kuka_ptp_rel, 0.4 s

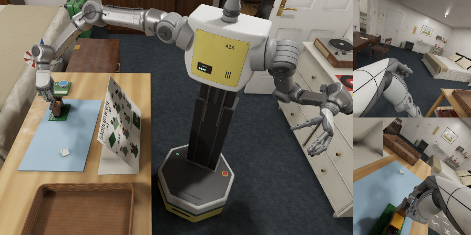R joints -1 90 -56 54 2 53 65, 360 -775 146, 1 2 -100, 88 48 2, 10, tips 16 37 134, 26 63 135, 7 63 135, -11 47 60. L joints -37 13 65 137 -87 76 -157, 248 405 359, 50 -63 -59, -81 -59 -6, 104, tips 9 10 133, 25 -112 135, 6 -113 135, -11 -113 131. Torso joints 864. Camera 1012 178 1066, -65 -24 -72, -41 91 7

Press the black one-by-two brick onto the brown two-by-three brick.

R: PTP_REL {A1 0.05, A2 -0.16, A3 -0.07, A4 -0.29, A5 -0.01, A6 0.16, A7 -0.06}
R: GRIP(0.0)
L: PTP_REL {A1 0.00, A2 0.00, A3 -0.01, A4 0.05, A5 -0.03, A6 -0.01, A7 0.05}
